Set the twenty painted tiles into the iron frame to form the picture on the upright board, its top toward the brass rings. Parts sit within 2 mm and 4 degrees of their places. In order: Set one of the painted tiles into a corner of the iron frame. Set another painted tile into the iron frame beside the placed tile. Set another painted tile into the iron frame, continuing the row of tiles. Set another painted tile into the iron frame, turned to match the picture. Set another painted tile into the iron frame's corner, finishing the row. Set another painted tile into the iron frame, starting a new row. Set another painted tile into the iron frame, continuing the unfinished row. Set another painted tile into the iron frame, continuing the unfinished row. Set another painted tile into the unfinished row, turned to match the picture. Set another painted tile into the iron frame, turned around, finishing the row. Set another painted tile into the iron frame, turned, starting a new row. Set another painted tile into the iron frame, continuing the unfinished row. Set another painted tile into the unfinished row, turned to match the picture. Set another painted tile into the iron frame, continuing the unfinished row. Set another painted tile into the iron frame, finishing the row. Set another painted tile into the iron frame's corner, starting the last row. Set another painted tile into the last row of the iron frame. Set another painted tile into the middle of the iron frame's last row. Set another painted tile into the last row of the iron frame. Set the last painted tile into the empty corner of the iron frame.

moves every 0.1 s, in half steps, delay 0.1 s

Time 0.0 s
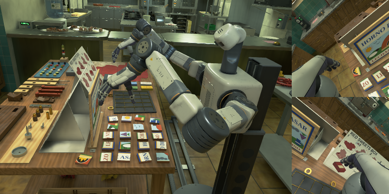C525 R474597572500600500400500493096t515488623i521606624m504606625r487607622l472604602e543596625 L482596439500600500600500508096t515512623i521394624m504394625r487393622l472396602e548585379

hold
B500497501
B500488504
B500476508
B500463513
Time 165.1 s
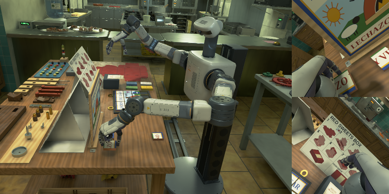C525 R457598620500600500403500475096t515488623i521606624m504606625r487607622l472604602e516597685 L473652451499600499600501510032t516487625i515423625m507456566r491460559l479460554e578599435

L531496610t500490499i501510499l500499499
L530500612499498502500t500486498i501513498r499498499l500499499
L531500614t501482498i502517497m500500499e477490507
L532500613e467488513
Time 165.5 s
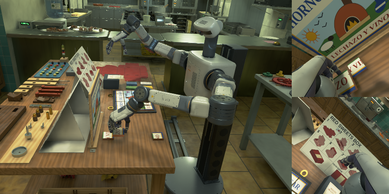C525 R457598620500600500403500475096t515488623i521606624m504606625r487607622l472604602e516597685 L479651473497600499599503511033t515487624i515423625m507455564r490459558l478459552e577598435

L530500612501500503500t501483498r500499499e462488515
L532502613t501485498i502516498
L532500613501498503500t501486498i502515498
L531500610i502514498l500500499
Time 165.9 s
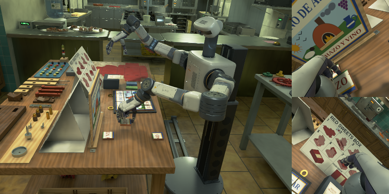C525 R457598620500600500403500475096t515488623i521606624m504606625r487607622l472604602e516597685 L486651497495600499599505512032t516486624i515423625m507456563r490457556l478459552e569596439

L531500610t500487499i501513498e428486545
L530500612499498502500
L532500613t500488499
L532500613
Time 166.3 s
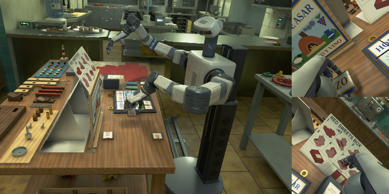C525 R457598620500600500403500475096t515488623i521606624m504606625r487607622l472604602e516597685 L492651520494600499599506513032t515487625i515423625m507456563r490457556l478459551e555594448

L531500610500500500500e420488584
L532500613499500502500
L532500613499498502500
L532498613499498502500
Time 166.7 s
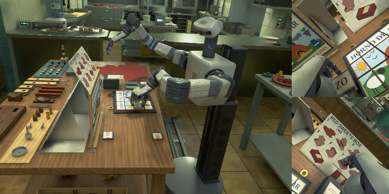C525 R457598620500600500403500475096t515488623i521606624m504606625r487607622l472604602e516597685 L499651543493600499599508514032t515487625i515423625m507456563r490457556l478459551e537592465

L531502610e440502613
L532506613499500502500e447504622
L532512613e458506627
L529516608501498503500
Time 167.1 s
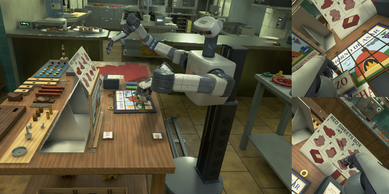C525 R457598620500600500403500475096t515488623i521606624m504606625r487607622l472604602e516597685 L505651566491600498598509515032t515487625i515423625m507456563r490457556l478459551e524593489

L523520582501498503500e480536592
L515520553e489546557
L507514525e494534525
L502504507e499516510
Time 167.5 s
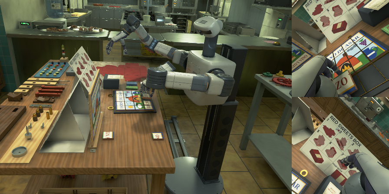C525 R457598620500600500403500475096t515488623i521606624m504606625r487607622l472604602e516597685 L510655584490599498598510516032t515487625i515423625m507456563r490457556l478459551e520599508

Le501500498
hold
hold
hold
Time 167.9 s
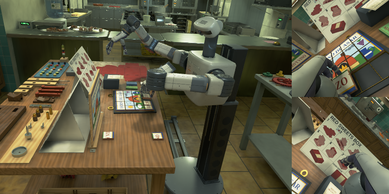C525 R458598620500600500403500475096t515488623i521606624m504606625r487607622l472604602e516597685 L510656585490599499598510516032t515487625i515423625m507456563r490457556l478459551e519600509

hold
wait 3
L501510498
L501518498499500502500
L500522500e498524499
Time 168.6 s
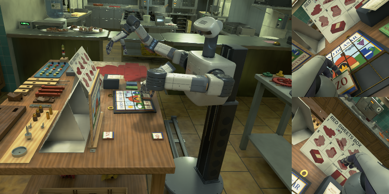C525 R457598620500600500403500475096t515488623i521606624m504606625r487607622l472604602e516597685 L510656584490599499598510516032t515487625i515423625m507456563r490457556l478459551e519600509

L500518500e499530497
L500516500e499528496
L500510500e501528498
Le501518498
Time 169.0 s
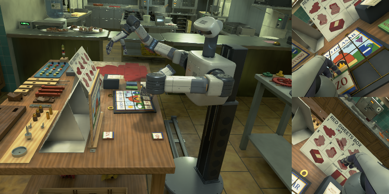C525 R457598620500600500403500475096t515488623i521606624m504606625r487607622l472604602e516597685 L510661584489599498598511516032t515487625i515423625m507456563r490457556l478459551e519606509

hold
hold
hold
Lt500490499i501509499
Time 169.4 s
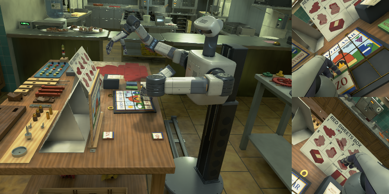C525 R458598620500600500403500475096t515488623i521606624m504606625r487607622l472604602e516596685 L510661584489599498598511516032t515487625i514423625m507456563r490457556l478459551e519608509

Lt500497500i500503500
L502500501t500501500i500499500
Lt500503500i500497500
Lt500505500i500495500
Lt500506500i500493500m500501505r500502503l500501503
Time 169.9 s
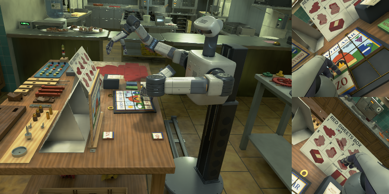C525 R457598620500600500403500475096t515488623i521606624m504606625r487607622l472604602e516596685 L510661584489599498598511516035t515488625i514421625m507456563r490457556l478459551e519608509

L498490499i501495500m500500506r500501503
L497478497t500501500i501498500m500500506r500502506l501502506
L493466487t500498500m500500506r500500504l501501503
L489464474501500498500m500501505
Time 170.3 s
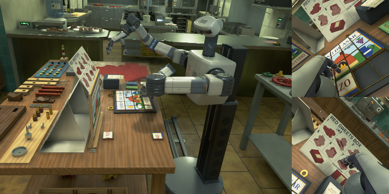C525 R457598620500600500403500475096t515488623i521606624m504606625r487607622l472604602e516596685 L510658584489599498598511516043t515493625i515415626m507456569r490459561l478460555e519607509

L477468447r500500502l500500502e509454436
L465474422501502496500r500500502e520442414
L458482405r500500502e530458390
L457490397501500496500r500500502l501500502e539484382
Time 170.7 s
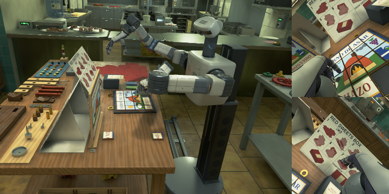C525 R457598620500600500403500475096t515488623i521606624m504606625r487607622l472604602e516597685 L505652572491600499598509515040t515491625i515415626m507457574r490459564l478461558e521599497

L455498394e546496385
L455500394501500498500r500501501e554504395
L454500393499500497500r500501501e559516399
L454498393499502496500
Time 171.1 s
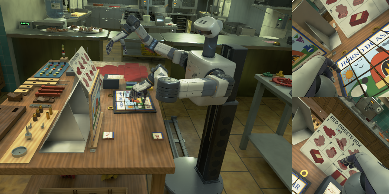C525 R457598620500600500403500475096t515488623i521606624m504606625r487607622l472604602e516597685 L496651550493600499599507515040t515491625i515415626m507457574r490459565l479461559e531597473

L452500391
L454500393501500498500
L455500394501500498500
L454500393501500498500e561498446
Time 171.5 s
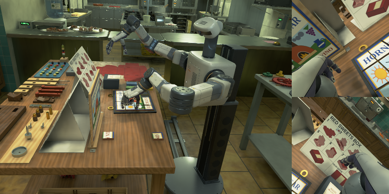C525 R458598620500600500403500475096t515488623i521606624m504606625r487607622l472604602e516597685 L486651528495600499599505514040t515491625i515415626m507457574r490460566l479461559e544600456

L454500393501500498500
L454500393501500498500
L455504394499500496500
L455508396
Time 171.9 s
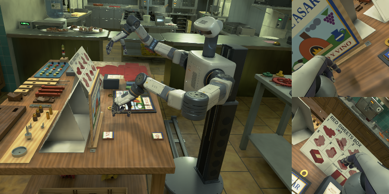C525 R457598620500600500403500475096t515488623i521606624m504606625r487607622l472604602e516597685 L476651506497600500599503514040t515491625i515415626m507457574r490460566l479461559e556600446

L454514393501500498500
L456522398501500498500e521508488
L466526420e513508492
L478528449e505510497
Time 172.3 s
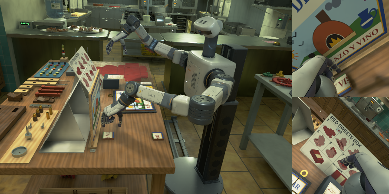C525 R457598620500600500403500475096t515488623i521606624m504606625r487607622l472604602e516597685 L467654484500600500599500514040t515491625i515415626m507457574r490460566l479461559e562603442

L490520478500500500500e503508499
Le500504500
L500500500
hold
L500502500
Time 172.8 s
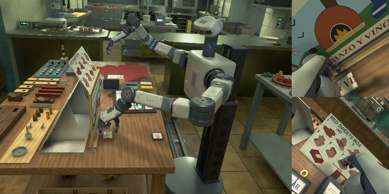C525 R457598620500600500403500475096t515488623i521606624m504606625r487607622l472604602e516597685 L465658480500600500599500514040t515491625i515415626m507457574r490460566l479461559e562604442

L499514502
L499526502
L500530500
L498524499
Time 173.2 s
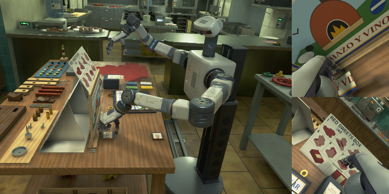C525 R457598620500600500403500475096t515488623i521606624m504606625r487607622l472604602e516597685 L465661480500600500599500514040t515491625i515415626m507457574r490460566l479461559e562605442

hold
L500506500
hold
L500500500
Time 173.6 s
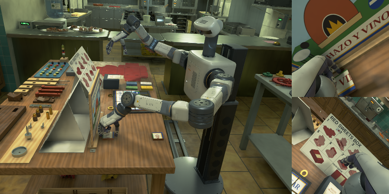C525 R457598620500600500403500475096t515488623i521606624m504606625r487607622l472604602e516597685 L465664480500600500599500514040t515491625i515416626m507457574r490460566l479461559e562607442

hold
hold
Li500498500
L497498501
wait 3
Lt500497500i500504500
hold
L500500500t500496500i500504500
Lt500497500i500504500
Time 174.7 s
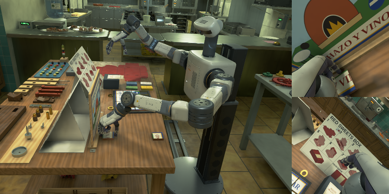C525 R457598620500600500403500475096t515488623i521606624m504606625r487607622l472604602e516597685 L465663480500600500599500514036t515489625i515419626m507457574r490460566l479461559e562607442

Lt500496500
Lt500501500i500501500
Lt501487499i501514498m500500499r500500499l500500499
Lt502472494i503528493m500500497r500500497l500500497
Lt503463490i504536488
Lt502468492i503531491m500500497r500500497
L500494500t502471494i504529493m500500497r500500497l501499498
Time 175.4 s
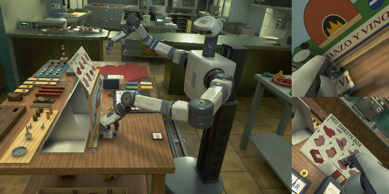C525 R457598620500600500403500475096t515488623i521606624m504606625r487607622l472604602e516597685 L465663480500600500599500514031t515486625i515423625m507457572r490460564l479461558e562607442

L500482500t501478496i504523495m500500497l501499498
L502466507t500484497i503517497m500500497r500500497l501499498
L507452519t500488498i502513498m500500497r500499497l500500498
Re500502500 L516450543499500502500t499491499i501510499m500500497l500500498e495474503
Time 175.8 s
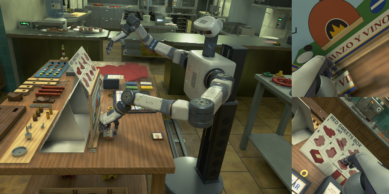C525 R457598620500600500403500475096t515488623i521606624m504606625r487607622l472604602e516597685 L465660480500600500599500514031t515486624i515423625m507457568r490460561l479460555e562605442

L525456568t500492499i501508499r500499498l500500498e487474508
L532470592499500502500t500490499i501509499m500499498r500499498l500499498e482482511
L537484604499500502500t501487499i501512498e471490518
L540494609499500502500t501485499i501515498r500499499e463494524
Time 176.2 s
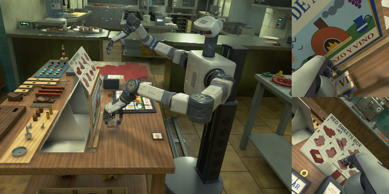C525 R457598620500600500403500475096t515488623i521606624m504606625r487607622l472604602e516597685 L470651493498600500599502514032t514487624i515423625m507457565r490459558l479460552e560601443

L539498611499500502500t501484498i501516497m500499499r499499499l500499499e454496532
L540500609499500502500e451494537
L541502611499500502500t501485498i502515498e443496547
L540500609e442494553
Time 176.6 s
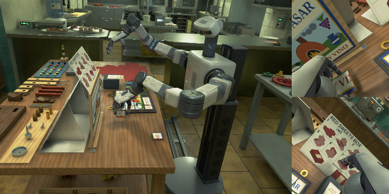C525 R457598620500600500403500475096t515488623i521606624m504606625r487607622l472604602e516597685 L478651515496600499599504514033t514487624i514423625m507455563r490458556l478458551e551600450

L541500611499500502500t501486498i502513498e436498566
L539500611499498502500t501487499e436494570
L539500611501500503500i501513498
L540500609499500502500
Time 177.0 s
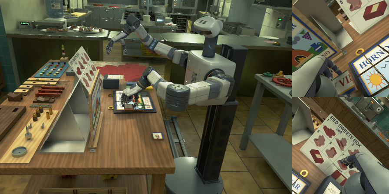C525 R457598620500600500403500475096t515488623i521606624m504606625r487607622l472604602e516597685 L486651538494600499599506515033t514487624i515423626m507455563r489458556l478458551e538599462

L540500609499500502500
L541500611499500502500e447498605
L540500609499500502500e455498605
L540502609499500502500e462502616
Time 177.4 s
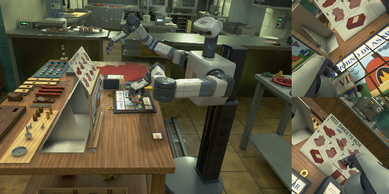C525 R457598620500600500403500475096t515488623i521606624m504606625r487607622l472604602e516597685 L494651561493600499599507515033t515487625i515423625m507455563r489458556l478458551e526599482

L540506609501500503500e471502614
L540508609501500503500
L540514609499500502500
L535518595499500502500
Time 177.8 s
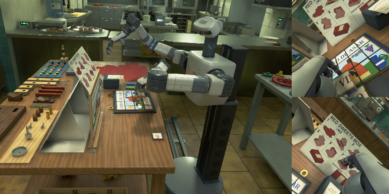C525 R457598620500600500403500475096t515488623i521606624m504606625r487607622l472604602e516597685 L501652581491600499598509515033t515487625i515423625m507455563r489458556l478458551e520599506

L525520567
L514516536501500503500
L506510514
hold
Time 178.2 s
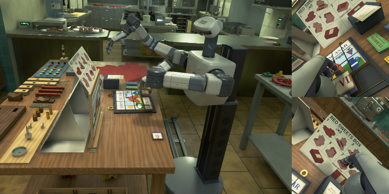C525 R457598620500600500403500475096t515488623i521606624m504606625r487607622l472604602e516597685 L508656599490599498598510515033t515487625i515423625m507455563r489458556l478458551e519603522

L500498500500500500500
hold
L498504499
L498512499499498502500
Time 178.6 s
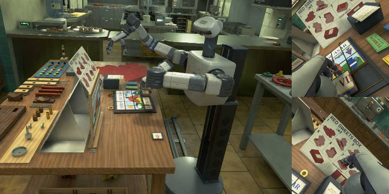C525 R457598620500600500403500475096t515488623i521606624m504606625r487607622l472604602e516597685 L508656599489599498598511516033t515487625i515423625m507455563r489458556l478458551e519603523

L498518499
L500520500
Re500500500 L500516500e501526498
L500510500e501532498
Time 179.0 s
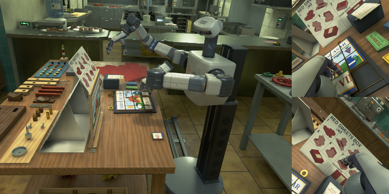C525 R457598620500600500403500475096t515488623i521606624m504606625r487607622l472604602e516597685 L508659599489599498598512516033t515487625i515423625m507455563r489458556l478458551e519605523

L500506500e501524498
hold
hold
hold
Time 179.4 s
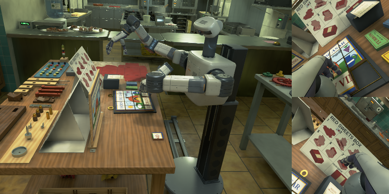C525 R457598620500600500403500475096t515488623i521606624m504606625r487607622l472604602e516597685 L508661599489599498598512516033t515487625i515423625m507455563r489458556l478458551e519609523

hold
Lt501490499i501509499
L501502498t500497500i500503500
Lt500501500i500499500
Lt500503500i500497500
Lt500505500i500495500
Lt500506500i500493500m500501505r500501502l500502504
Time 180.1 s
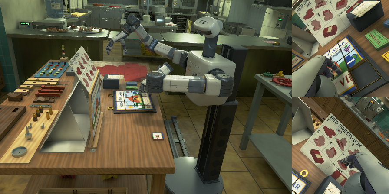C525 R457598620500600500403500475096t515488623i521606624m504606625r487607622l472604602e516597685 L508661599489599498598512516035t515488625i515420626m507455563r489458556l478458551e519609523

Lt500506500i500495500m500502507r500502506l500501503
Lt500506500i500498500m500502508r500500505l501502506
L500500500m500500506r500501503l501500503
L499488502t500499500r500500502l500500503
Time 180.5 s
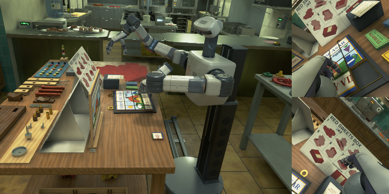C525 R457598620500600500403500475096t515488623i521606624m504606625r487607622l472604602e516597685 L508661599489599498598511516043t515494625i515415626m507457571r490459561l478460556e519609523

L501476498t500497500m500499502r500500502l500500502
L502466488500506500500t500496500r500500502
L503464471501516498500m500500501r500500502
L508468442501530498500r500500502l501500501
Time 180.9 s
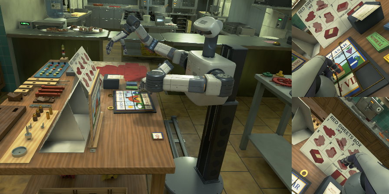C525 R457598620500600500403500475096t515488623i521606624m504606625r487607622l472604602e516597685 L508656597489599498598512513041t515492625i515415626m507456573r490459564l478460558e519607522

L512474414501540498500e508478373
L514484393501544496500r500500501e525480346
L516492388499546496500r500501501l500501501e542490331
L520498383499546496500e565494323
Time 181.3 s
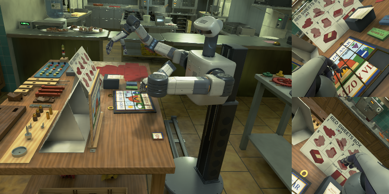C525 R457598620500600500403500475096t515488623i521606624m504606625r487607622l472604602e516597685 L511651579491600501599510486040t515491625i515415626m507456574r490459565l479460559e521603498

Re503496503 L519498384499546496500
L520500383499546496500
L517500384499546496500
L518502382497546495500
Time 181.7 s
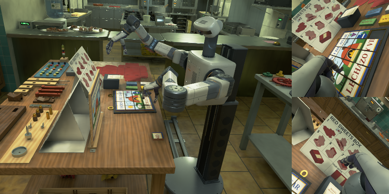C525 R457598620500600500403500475096t515488623i521606624m504606625r487607622l472604602e516596685 L515651555494600503588507454040t515491625i515415626m507456574r490460566l478461560e538602462

L517500384497546497500
L517500384497546497500
L517500384499546497500
L515500383499546497500
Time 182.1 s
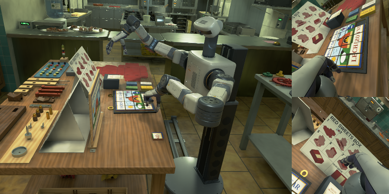C525 R457598620500600500403500475096t515488623i521606624m504606625r487607622l472604602e516597685 L518651534497600503572504430040t515491625i515415626m507456574r490460566l478461560e568602439

L515500383497546497500
L517504386497546497500
L517508384496548499500
L519516384496548499500
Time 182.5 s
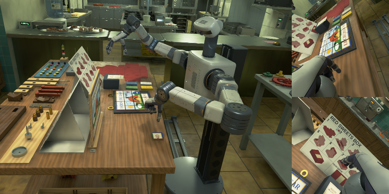C525 R457598620500600500403500475096t515488623i521606624m504606625r487607622l472604602e516597685 L522651510499600503546503411040t515491625i515415626m507456574r490460566l478461560e592604432

L518522388497546497500e533502496
L515530412497538497500
L509532444496526499500
L504524474
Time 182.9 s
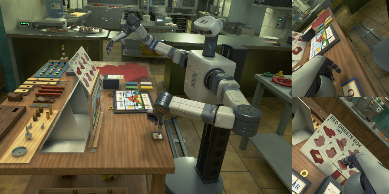C525 R457598620500600500403500475096t515488623i521606624m504606625r487607622l472604602e517596685 L526656487499600502515502401040t515491625i515415626m507456574r490460566l478461560e601605431

L500508492496504499500
hold
hold
L500514500
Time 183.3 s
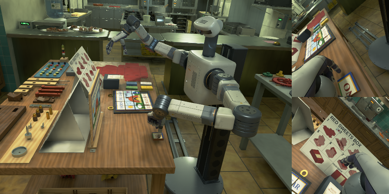C525 R457598620500600500403500475096t515488623i521606624m504606625r487607622l472604602e517596685 L526658485500600500512500401040t515491625i515415626m507456574r490460566l478461560e601606431

L501528498
L501532498
L500524500
L500512500
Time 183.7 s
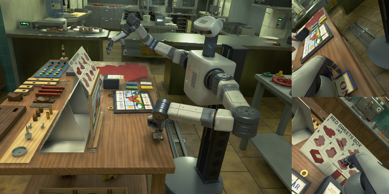C525 R457598620500600500403500475096t515488623i521606624m504606625r487607622l472604602e517596685 L526663485500600500512500401040t515491625i515415626m507456574r490460566l478461560e600607431

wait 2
L500500500t500496500i500504500
hold
Li500504500
Lt500497500i500504500
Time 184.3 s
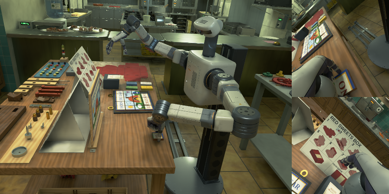C525 R457598620500600500403500475096t515488623i521606624m504606625r487607622l472604602e517596685 L526664485500600500512500401036t515488625i515418626m507456574r490460566l478461560e600607431

Lt500497500i500505500
Lt500497500i500500499
Lt501493499i501507499
Lt501479496i502521496m500500497r500499498l501499498
Lt503466491i504534491r500500497
Lt503466491i504535490m500500497l501499497
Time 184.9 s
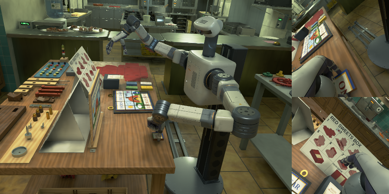C525 R457598620500600500403500475096t515488623i521606624m504606625r487607622l472604602e517596685 L526664485500600500512500401031t515485624i515421625m507456573r490460566l478461559e600607431

L500498500t502469492i503532491m500500497r500500497
L500488500t502474494i503528493m500500497r500500497l501500498
L499474502t501479496i503523496m500500497l500500498
L498460512t500484498i503517498m500500497r500500497l500500498
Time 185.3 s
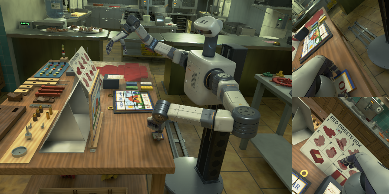C525 R457598620500600500403500475096t515488623i521606624m504606625r487607622l472604602e517596685 L526663485500600500512500401030t515484624i513422625m507456569r490460562l479460556e600607431

L496450528t500489499i502513499m500500497l500500498
L492452554499500497500t500492499i501510499m500500497r500499497l500499498
Re500502500 L488462580t500493499i501508499m500500497l500499498e446484504
L484478598498500499500m500499498
